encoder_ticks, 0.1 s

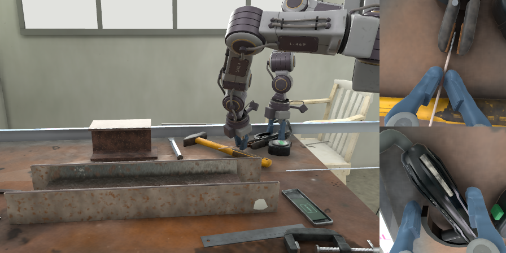R joints 108 16 36 120 36 9 -45, 296 -139 26, 5 5 -100, -73 68 0, 54. L joints 96 11 48 91 25 -10 48, 372 9 28, -3 -41 -91, -83 52 -21, 2. Torso joints 486. Base. Camera 75 1022 423, 41 -86 -31, -90 -43 0
3272,2233,2455,3410,2460,2149,1533,54,3138,2172,2592,3084,2335,1934,2599,2,486,0,0,2048

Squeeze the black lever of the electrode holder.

3273,2231,2455,3407,2459,2146,1526,44,3152,2184,2593,3092,2338,1925,2599,1,486,0,0,2048
